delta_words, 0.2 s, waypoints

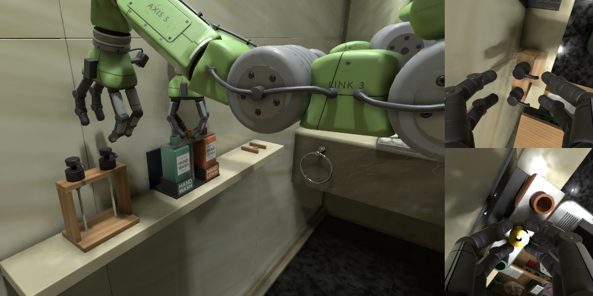R -90 230 753, 0 100 0, 100 0 -7, 14, tips 19 -15 147, 18 15 146, -18 14 147, -18 -15 147. L -227 154 554, -26 95 18, 83 31 -45, 59, tips 18 37 146, 18 -38 147, -18 -37 147, -18 37 146. Base. Camera 386, 0 35 94, 100 1 0

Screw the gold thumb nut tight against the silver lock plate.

R right 0 close 6t500505500i500495500m500495500r500505500 L right 0 close 1t500500500i500500500m500499500r500500500 B500500500
